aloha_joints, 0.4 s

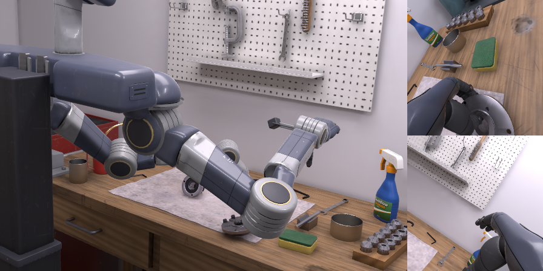R joints 80 69 -74 94 79 -32 -4, 600 -361 280, 58 21 -79, 79 10 60, 96, tips 15 -12 123, 21 106 124, 4 106 125, -13 107 122, -28 104 102. L joints -33 56 -30 41 20 -64 8, 511 -223 23, -11 11 -99, -70 70 16, 7, tips 15 -33 122, 24 -58 123, 6 -52 122, -10 -43 56, -22 -42 51. Torso joints 678. Base. Camera -739 -943 677, 78 57 -26, 60 -80 4
[-0.584, 0.976, -0.517, 0.707, 0.350, -1.126, 0.141, 0.07, 0.015, -0.033, 0.122, 0.024, -0.058, 0.123, 0.006, -0.052, 0.122, -0.010, -0.043, 0.056, -0.022, -0.042, 0.051, 1.391, 1.199, -1.292, 1.637, 1.385, -0.560, -0.067, 1.00, 0.015, -0.012, 0.123, 0.021, 0.106, 0.124, 0.004, 0.106, 0.125, -0.013, 0.107, 0.122, -0.028, 0.104, 0.102, 0.678, 0.000, 0.000, 0.000]

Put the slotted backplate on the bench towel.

[-0.476, 0.753, -0.544, 1.056, 0.232, -0.989, 0.200, 0.00, 0.020, -0.065, 0.107, 0.021, -0.043, 0.117, 0.006, -0.046, 0.119, -0.010, -0.044, 0.055, -0.021, -0.041, 0.052, 1.391, 1.198, -1.292, 1.636, 1.386, -0.560, -0.068, 1.00, 0.015, -0.012, 0.123, 0.021, 0.106, 0.124, 0.004, 0.106, 0.125, -0.013, 0.107, 0.122, -0.028, 0.104, 0.102, 0.678, 0.000, 0.000, 0.000]
